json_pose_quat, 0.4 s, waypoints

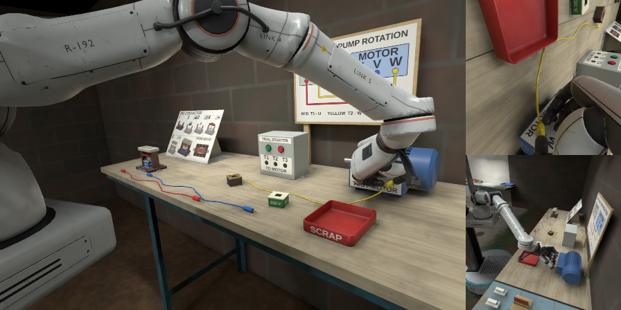R 724 -559 837, 67 -47 -57, 35 88 -32, 9, tips 24 45 154, 25 89 156, 9 62 105, -14 58 91, -30 56 82. Base. Camera -79 -462 1111, 88 43 -22, 42 -90 -8
{"arm": {"position": [0.724, -0.559, 0.837], "rotation": [0.405, 0.097, 0.881, -0.225], "gripper": 0.009, "thumb": [0.024, 0.045, 0.154], "index": [0.025, 0.089, 0.156], "middle": [0.009, 0.062, 0.105], "ring": [-0.014, 0.058, 0.091], "little": [-0.030, 0.056, 0.082]}, "base": [0.000, 0.000, 0.000]}

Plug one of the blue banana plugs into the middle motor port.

{"arm": {"position": [0.651, -0.484, 0.905], "rotation": [0.390, 0.274, 0.835, -0.274], "index": [0.025, 0.088, 0.156], "ring": [-0.014, 0.057, 0.093], "little": [-0.030, 0.055, 0.084]}}
